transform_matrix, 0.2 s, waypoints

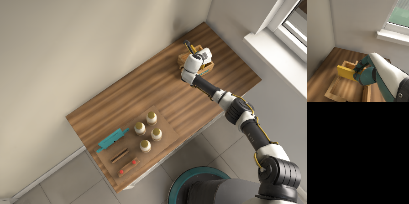R 310 -786 946, 23 -35 -91, -77 -64 5, 0, tips 15 38 124, 23 53 125, 7 53 125, -10 40 60, -19 35 58. Base. Camera 383 -74 2170, 9 -30 -95, -97 -22 -2
matrix: 0.595 -0.769 0.233 0.310 -0.688 -0.637 -0.348 -0.786 0.416 0.047 -0.908 0.946; gripper: 0.000; thumb: 0.015 0.038 0.124; index: 0.023 0.053 0.125; middle: 0.007 0.053 0.125; ring: -0.010 0.040 0.060; little: -0.019 0.035 0.058
base: 0.000 0.000 0.000

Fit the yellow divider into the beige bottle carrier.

matrix: 0.595 -0.769 0.233 0.310 -0.688 -0.637 -0.348 -0.786 0.417 0.047 -0.908 0.940; thumb: 0.017 0.056 0.117; index: 0.021 0.043 0.121; middle: 0.006 0.045 0.121; little: -0.019 0.035 0.059
